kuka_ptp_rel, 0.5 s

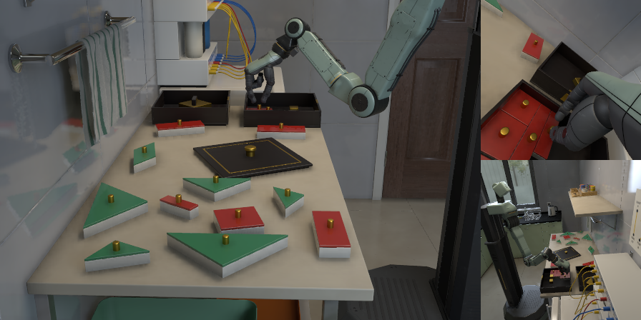R joints 38 18 111 24 -98 -31, 563 -251 873, 3 0 -100, 100 6 3, 5, tips 19 38 148, 22 70 150, 8 54 76, -13 51 68. Torso joints 572. Base. Camera 415 1610 1332, 10 -93 -34, -99 -11 0

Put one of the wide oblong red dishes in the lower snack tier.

PTP_REL {A1 -13.24, A2 4.89, A3 -5.47, A4 -9.73, A5 4.46, A6 12.15}
GRIP(18.5)
SET_thumb({thumb_x -0.1, thumb_y -4.4, thumb_z 0.8})
SET_index({index_x -1.1, index_y 7.7, index_z -0.3})
SET_middle({middle_x 0.1, middle_y -2.8, middle_z 10.7})
SET_ring({ring_x 0.0, ring_y -1.8, ring_z 10.4})
